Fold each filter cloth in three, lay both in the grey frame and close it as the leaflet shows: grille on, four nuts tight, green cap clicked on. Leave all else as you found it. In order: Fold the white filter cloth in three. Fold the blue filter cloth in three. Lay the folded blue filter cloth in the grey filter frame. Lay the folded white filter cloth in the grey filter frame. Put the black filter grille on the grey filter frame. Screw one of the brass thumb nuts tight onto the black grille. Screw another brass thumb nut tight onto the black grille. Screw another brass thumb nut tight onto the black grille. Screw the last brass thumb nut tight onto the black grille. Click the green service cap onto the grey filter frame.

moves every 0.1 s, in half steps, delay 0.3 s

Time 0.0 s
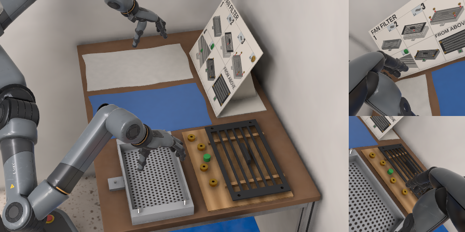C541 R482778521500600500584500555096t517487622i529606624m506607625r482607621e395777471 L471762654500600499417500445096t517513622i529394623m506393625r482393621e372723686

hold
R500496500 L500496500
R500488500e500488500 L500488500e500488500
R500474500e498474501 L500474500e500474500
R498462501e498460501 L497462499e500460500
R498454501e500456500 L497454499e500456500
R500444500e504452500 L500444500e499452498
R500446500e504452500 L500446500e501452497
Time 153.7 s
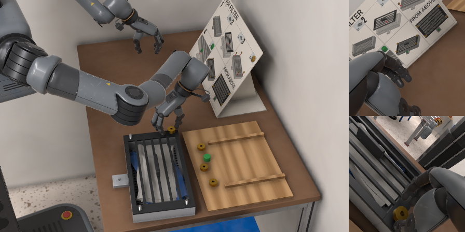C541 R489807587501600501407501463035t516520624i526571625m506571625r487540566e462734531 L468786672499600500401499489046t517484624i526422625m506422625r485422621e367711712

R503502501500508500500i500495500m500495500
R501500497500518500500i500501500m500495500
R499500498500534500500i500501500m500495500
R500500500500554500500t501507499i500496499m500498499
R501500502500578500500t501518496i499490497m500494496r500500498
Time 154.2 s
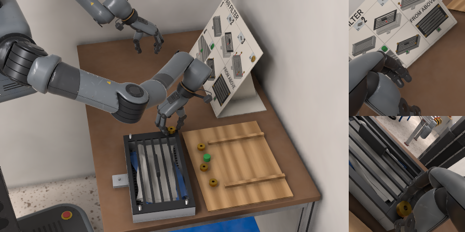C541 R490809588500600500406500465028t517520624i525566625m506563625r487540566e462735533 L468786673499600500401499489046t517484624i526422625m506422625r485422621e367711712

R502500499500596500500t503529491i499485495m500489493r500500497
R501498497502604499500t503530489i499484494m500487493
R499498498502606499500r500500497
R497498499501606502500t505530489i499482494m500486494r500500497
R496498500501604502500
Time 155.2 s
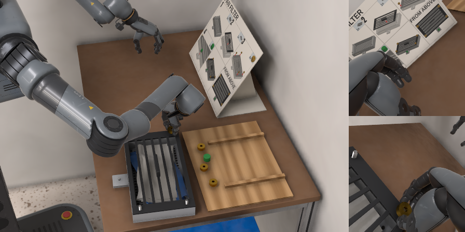C541 R491809588501600498465502594015t515528623i525562624m506557624r487540560e448736501 L468786673499600500401499489046t517484624i526422625m506422625r485422621e367711712

R493498507503604501500
R495496508502606499500r500501499
R498496508502606499500
R498496508502606499500
R499496510501606497500
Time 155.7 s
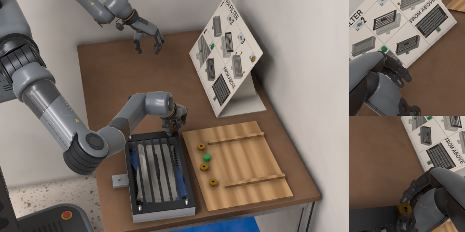C541 R492809587499600499557501582015t515528623i525562624m506557624r487541558e435742491 L469786672499600500401499489046t517484624i526422625m506422625r485422621e368711712

R502496511501606497500t508531487r500501499
R504496510500604500500
R504494507500604500500 L500502504
R504494507499606498500
R504496507499606498500
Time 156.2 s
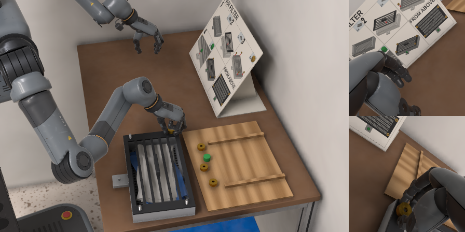C541 R491809586499600501600501497015t515527623i525561624m506557624r486542557e423766507 L468786672499600500401499489046t517484624i526422625m506422625r485422621e368711712

R506494506502592499500
R503494505500554500500 L502500499
hold
hold
hold
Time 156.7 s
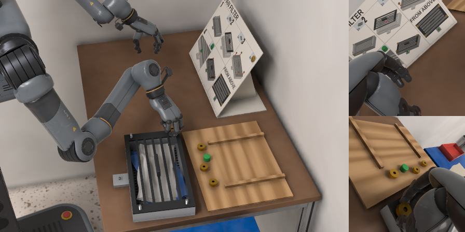C541 R491809586500600502557502418015t516528623i525562624m506557624r486543556e421776536 L468786673499600500401499489046t517484624i526422625m506422625r485422621e367711712

R502492503499494498500t505521494i499489496m500492496e480508517
R503490505499484498500t501505499i500497499m500498499
R501486506501462497500t499499500i500501500m500501500
R500482504501440497500t499499500i500501500m500501500
R499482503502414499500t500498500i500501500m500501500
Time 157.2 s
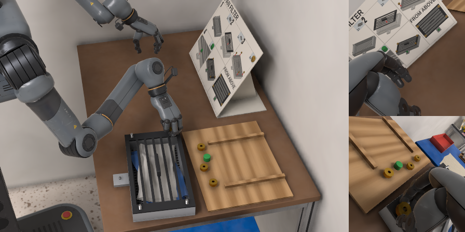C541 R491809586500600501552501414016t517528623i525562624m506557624r486543556e420777540 L468786672499600500401499489046t517484624i526422625m506422625r485422621e367711712

R498486504500396500500t500498499i500501499m500501499e499476385
R496492505499386498500t500494500i501506500m500509499r500499503e503460376
R496498505499386498500t500496500m500512499r500499505e505448379
R497500502500386500500t500498501m500510500r500499505
R497500499502386499500m500504501r500499505
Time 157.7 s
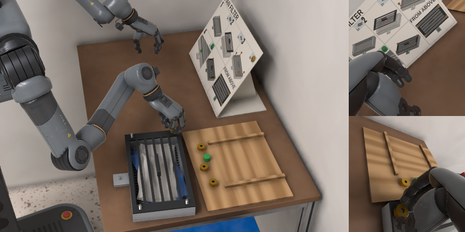C541 R491806587500600501592500461022t517525623i525565625m506561625r486543556e418775522 L468786672499600500401499489046t517484624i526422625m506422625r485422621e367711712

R497500499502386499500r500499505
R499500498500388500500r500499504
R502500499501398502500r500499503
R503500498501406502500
R505500497500410500500
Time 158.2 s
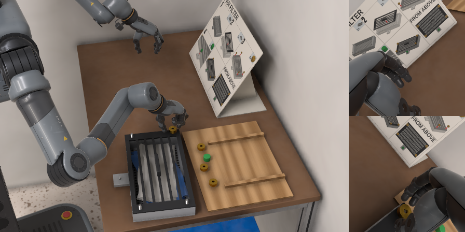C541 R490806588501600500578500563034t516521623i526571625m506572624r487541564e424757495 L468786672499600500401499489046t517484624i526422625m506422625r485422621e367711712

R503498498500408500500
R502498499501404502500
R501498502499396503500
R501498502499388503500
R499498503498386501500
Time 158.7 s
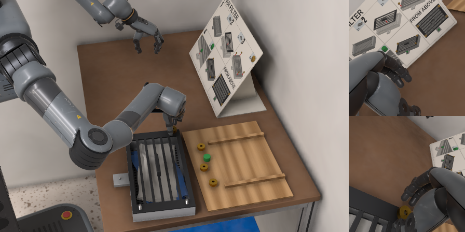C541 R491806587502600499498501600034t517522623i526571625m506572625r487540566e442737494 L468786673499600500401499489046t517484624i526422625m506422625r485422621e367711712

R499500503498384501500
R499500503496384500500
R499498503496386500500
R499502503496384500500e532480586
R498504501496396500500e535454568
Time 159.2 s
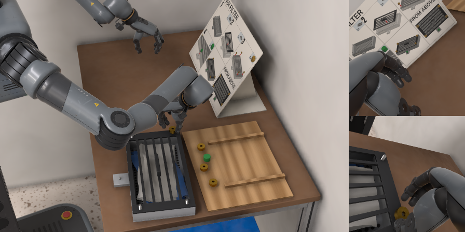C541 R491806588502600502414501551034t517522623i526571625m506572625r487540566e455739515 L468786673499600500401499489046t517484624i526422625m506422625r485422621e368711712

R500500500496438500500
R501498497496478500500
hold
hold
hold
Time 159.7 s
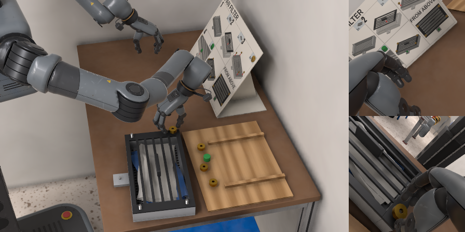C541 R490807589501600501407501464034t517521624i526571625m506572625r487540566e463733533 L468786673499600500401499489046t517484624i526422625m506422625r485422621e367711712

Ri500499500m500499500
R503504501t500505500i499494500m500495500
R506510501
R506510501t500505500i499494500m500495500
R504508500t500499500i499494500m500495500
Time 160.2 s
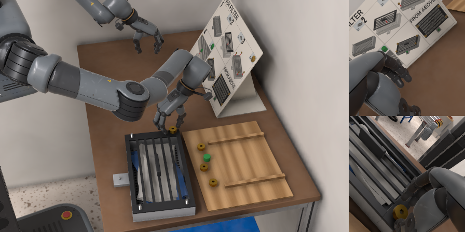C541 R490807588500600500408500462034t516521624i526571625m506572625r487540566e463733533 L468786673499600500401499489046t517484624i526422625m506422625r485422621e367711712

R503504501502504499500i500499500m500495500
R501502502502512499500m500495500
R501500502500526500500m500495500
R500500500500540500500m500495500
R500500500500562500500t501502500i500497500m500499500
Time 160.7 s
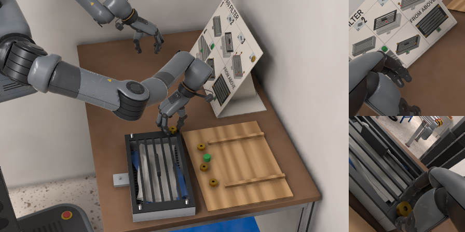C541 R492809588501600500407501463024t516524624i525565625m506564625r487540566e463734535 L468786673499600500401499489046t517484624i526422625m506422625r485422621e367711712

R500500500500586500500t502516497i499490498m500494497r500500499
R500498500502600499500t503528491i499485495m500489494r500500497
R499498498502606499500t504533487i499482493m500485492
R497498499503606501500m500487493r500500497
R497498499503606501500t506533487i498481493m500486493r500500497
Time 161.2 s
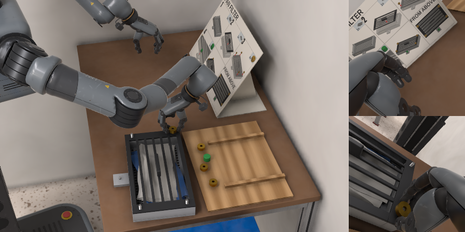C541 R492809589501600499401501511018t517527623i525564625m506559624r487540566e461736527 L468786673499600500401499489046t517484624i526422625m506422625r485422621e367711712

R494498499500606500500r500500497
R493498500500604500500r500500497
R493498500502604499500
R494498501503606501500t509534486r500501497
R493498504503604501500
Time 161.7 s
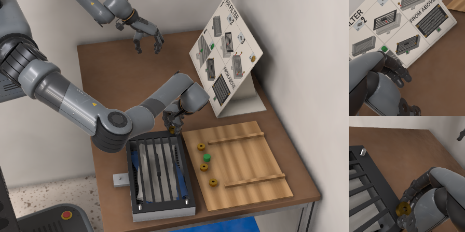C541 R493809588501600498454502589015t514528623i525562625m506557624r487540561e451735504 L469786673499600500401499489046t517484624i526422625m506422625r485422621e367711712

R493496507503602501500
R494496509503604498500r500501499
R496496509503606498500
R498494508502606499500
R501494509501604497500
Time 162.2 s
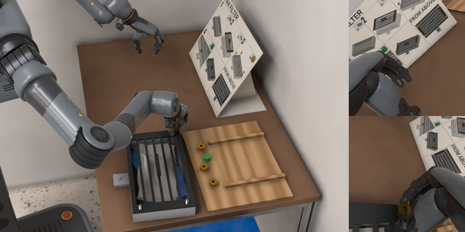C541 R493809587499600498547502588015t514528623i525562625m506557624r487541558e439737492 L469786672499600500401499489046t517484624i526422625m506422625r485422621e368711712

R502494511501606497500 L499502506
R504494510501606497500
R505494508500606500500t510535485i499483493r500501499
R507494507500604500500
R506494506499606498500
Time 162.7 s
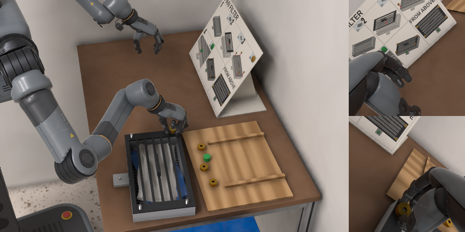C541 R492809587499600500599501510015t514528623i525561625m506557624r487542557e426762503 L468786672499600500401499489046t517484624i526422625m506422625r485422621e368711712

R505494504501606497500
R504494502500580500500 L502500499
R502494503500538500500 L502500499
hold
hold
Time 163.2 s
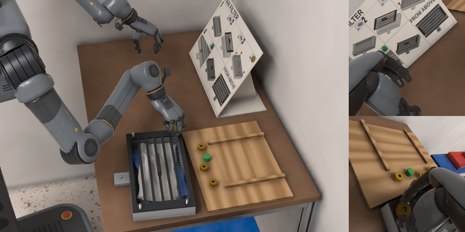C541 R492809587500600502564502423015t515528623i525562625m506557624r486543556e424775533 L468786673499600500401499489046t517484624i526422625m506422625r485422621e367711712

R503494501t508532487m500488494e480508522 L502500499
R504492502499492498500t504516495i499491497m500494497
R501490502497482499500t499500500i500499500m500501500
R501486502499462498500t499499500i500501500m500502500
R500482504502440499500t499499500i500501500m500502500 L497500499
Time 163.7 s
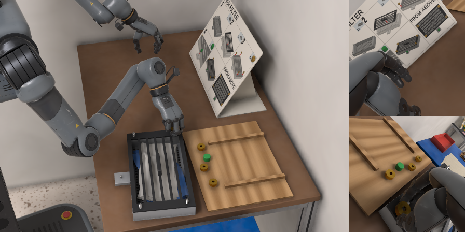C541 R492809587500600502550502414015t517528623i525563625m506556623r486543556e422776540 L468786672499600500401499489046t517484624i526422625m506422625r485422621e367711712

R498486504500416500500t499499499i500501499m500502499
R497488502499396498500t499497499i500502499m500502499e499474385
R497494502499388498500t500493500i501507499m500512500r500498504e501460377
R497498502500388500500t501496501m500513500r500499505
R497500502500388500500i500504500r500500506e510434395
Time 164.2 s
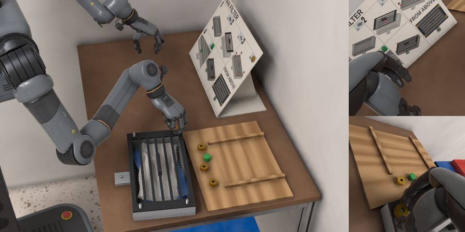C541 R493807587500600501583501444021t516526623i525566625m506560624r486543556e421775528 L468786672499600500401499489046t517484624i526422625m506422625r485422621e367711712

R497500502502386499500m500502500r500499506
R497500499502388499500t500501500i500499500m500499501
R499500498503390501500r500499504
R501500497501398502500
R503500498501408502500
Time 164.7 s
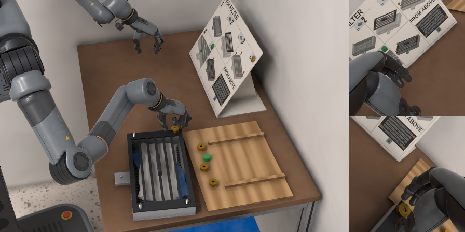C541 R492806588500600500589500545035t517521624i526572624m506573624r487542563e424760499 L468786673499600500401499489046t517484624i526422625m506422625r485422621e367711712

R505500497500410500500e559444515
R503500498500410500500
R502498499499408503500
R501498502499400503500 L500498500
R499498503499392503500
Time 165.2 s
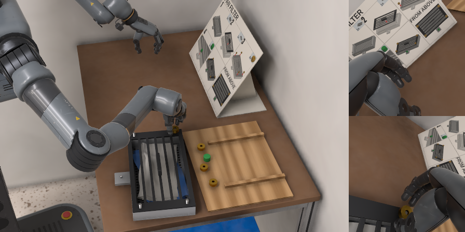C541 R492806588501600500516500599034t517522624i526572624m506572625r487541567e440737492 L468786673499600500401499489046t517484624i526422625m506422625r485422621e367711712

R499498503499386503500
R499498503497386502500
R499500503497386502500
R499500503497386502500
R498502501496386500500e530484587
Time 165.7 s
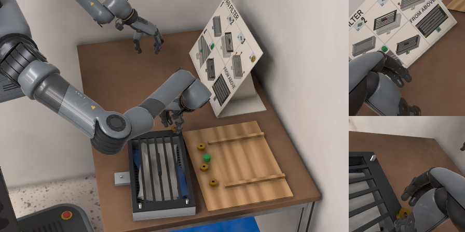C541 R492806588501600501429500570034t517522624i526572624m506572625r487541567e453739510 L468786672499600500401499489046t517484624i526422625m506422625r485422621e367711712

R498506501496394500500e530466571
R498504501496432500500
R498500501497474502500
Rt499503499
hold
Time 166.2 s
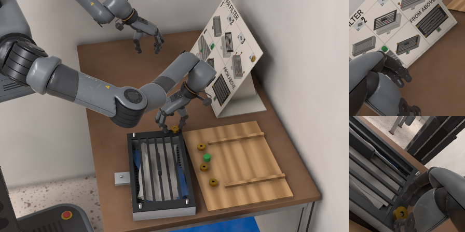C541 R492807588501600501403501474035t517520624i526572624m506572625r487541567e462735532 L468786673499600500401499489046t517484624i526422625m506422625r485422621e367711712

R499500498t500502500i500498501m500497500
R503504501499500498500t501501500i500496500m500494500
R507508503i500495500
R507508503i499494500m500494500
R506506501i500495500m500494500
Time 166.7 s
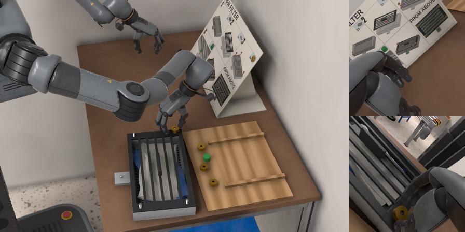C541 R492807588500600500407500464035t516520623i526571625m506571625r487541567e462734535 L468786672499600500401499489046t517484624i526422625m506422625r485422621e367711712

R503502498500506500500i499494500m500494500
R502500499500516500500i500498500m500494500
R500500500500532500500m500494499
R500500500500548500500t500509499i500495498m500496498r500500499
R502500499502568499500t501520495i499489496m500492495r500500497
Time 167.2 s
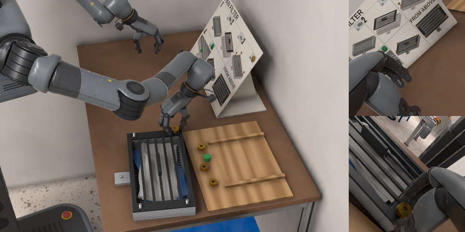C541 R493809589500600499406500465026t517521623i525564625m506562625r487541567e462735536 L468786673499600500401499489046t517484624i526422625m506422625r485422621e367711712

R503500501502584499500t503531490i499483494m500487493
R500500500500592500500t504531488i499482493m500486492r500500497
R499498498500592500500t505531488i498480493m500484492r500500497
R499498498500592500500r500500497
R497498499502592499500t506531488r500500497
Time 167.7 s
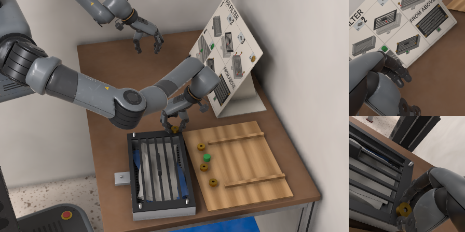C541 R493809589500600499401500516017t516527623i525562624m506557624r487541564e460737528 L468786673499600500401499489046t517484624i526422625m506422625r485422621e367711712

R496498498502592499500t506532488r500500497
R496498498500590500500
R494498499500580500500t507533487r500501497
R494498499502570499500
R496500500502566499500
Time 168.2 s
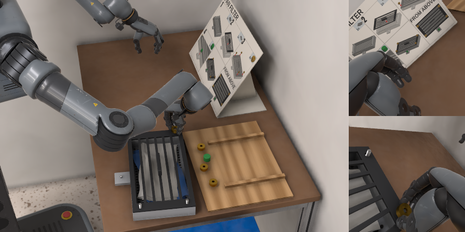C541 R494809589500600499448501585016t515527623i525560625m506557624r487541560e452738507 L468786673499600500401499489046t517484624i526422625m506422625r485422621e367711712

R494498501500566500500
R492498503500564500500t508533487r500501499
R492498503500564500500
R493498504502564499500
R493498504502564499500
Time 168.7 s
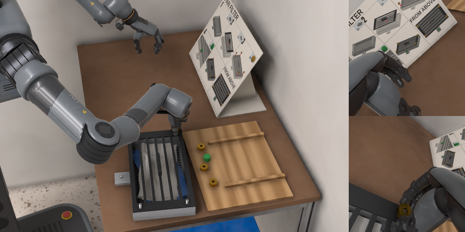C541 R494809589500600499514501599016t514527623i525560625m506557624r487542557e444735495 L468786673499600500401499489046t517484624i526422625m506422625r485422621e367711712

R494498506502566499500
R494498506500566500500
R496496505499566498500
R497498507499564498500
R498496508500564500500t509533487m500486493
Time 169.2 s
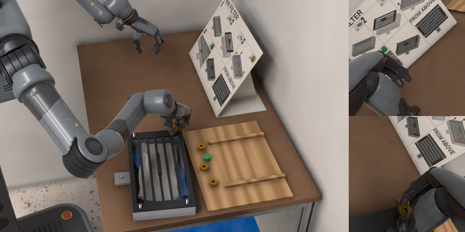C541 R495809588499600499567501574016t515526623i525560625m506557624r486543556e434746493 L469786672499600500401499489046t517484624i526422625m506422625r485422621e368711712

R498496508500566500500
R500496507501566497500
R500496507501564497500
R500496507500564500500
R501496506500566500500
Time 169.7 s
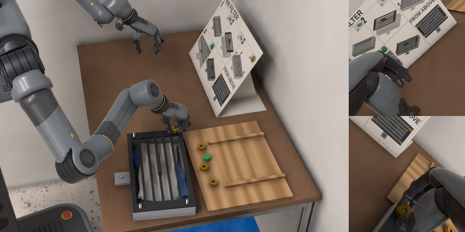C541 R495809587499600500598501522016t516526623i525560625m506556624r486543556e427761502 L468786672499600500401499489046t517484624i526422625m506422625r485422621e368711712

R503496508500566500500
R503496505499566498500
R503496505499566498500
R503496505499566498500
R505498504500566500500
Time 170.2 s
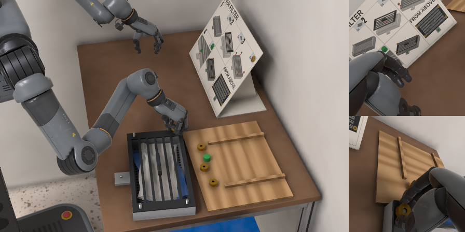C541 R494809587499600500593501463016t517526623i525560625m506556624r486543556e424771519 L468786672499600500401499489046t517484624i526422625m506422625r485422621e367711712

R505496504500560500500
R503496505499538498500
hold
hold
hold
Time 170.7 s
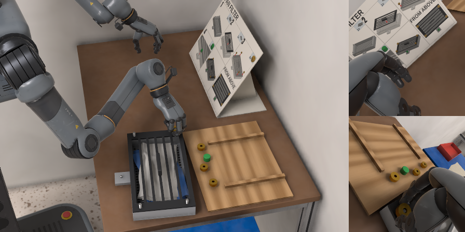C541 R493809587500600500556500417016t517526623i525560625m506556624r486543556e424775538 L468786673499600500401499489046t517484624i526422625m506422625r485422621e367711712

R506496506500494500500t505525492i499486494m500491495
R506492506500484500500t502509498i500495498m500497498
R504488507502462499500t500499500i500501500m500501500
R502484511502442499500t500499500m500501500
R499480510502438499500t500498500i500501500m500501500
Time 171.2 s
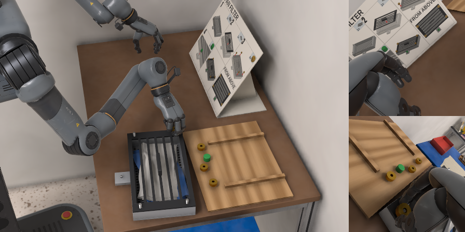C541 R493809587500600499552499415016t517526623i525561625m506556624r486543556e424775540 L468786672499600500401499489046t517484624i526422625m506422625r485422621e367711712

R496484509500438500500t500498500i500501500m500500499
R496492509500438500500t500495500i501506500m500504499r500499502
R496500509501444502500t500494500i501509499m500511498r500499505
R496504505501466502500t500498500i501507499m500513498r500497506
R500504500t500501500i500503500m500510499r500498506
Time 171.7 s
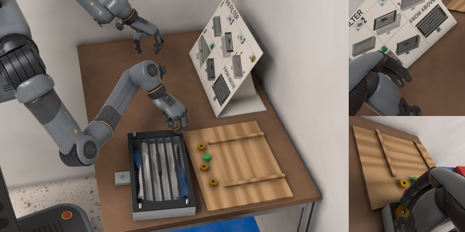C541 R494806588500600500585500447023t517524623i525564625m506561626r486543556e424774526 L468786672499600500401499489046t517484624i526422625m506422625r485422621e367711712

Rm500502501r500499505
Rm500498501r500500504
Rm500497501
Rt500501500
R499498498
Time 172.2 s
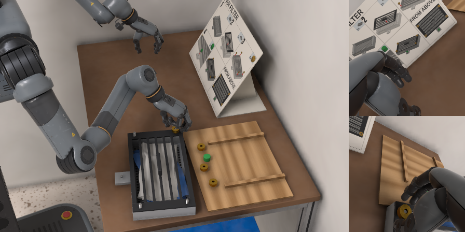C541 R494807589500600500596500472036t517521623i526572625m506575624r487540564e423772519 L468786673499600500401499489046t517484624i526422625m506422625r485422621e367711712

hold
R501500497
hold
hold
hold
R499506498t500504500i499494500m500495500
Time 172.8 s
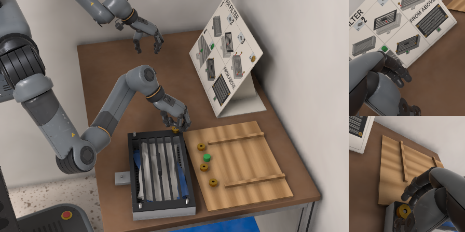C541 R494807589500600500596500471033t517522623i526572625m506572625r487540566e423772519 L468786673499600500401499489046t517484624i526422625m506422625r485422621e367711712

R500510496
R500510496t500504500i499494500m500495500
R500506496t499504500i499494500m500495500
R499504498500502500500i499494500m500495500
R499502498500506500500t500501500i500499499m500495500
R499502498500516500500t501505499i500494498m500497499
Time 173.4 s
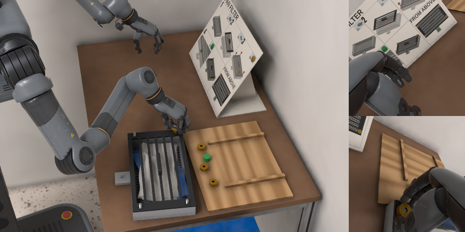C541 R494808588500600500596500471024t517526623i525566625m506567625r487540566e422772518 L468786673499600500401499489046t517484624i526422625m506422625r485422621e367711712

R499502498500526500500t502518495i499488496m500492496r500501498
R498500501500532500500t503530489i499482494m500487493r500500497e503506531
R498500501500532500500t504534486i498481493m500485493r500500497
R499500498500532500500i498481493m500484493r500500497
R499500498500532500500r500500497
